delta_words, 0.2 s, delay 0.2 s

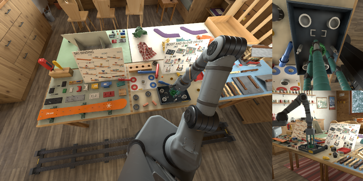R 343 775 350, 0 100 0, 82 0 -58, 53. Base. Camera 828, 0 90 44, 100 0 0

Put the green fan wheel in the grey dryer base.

R down 22 away 1 close 14
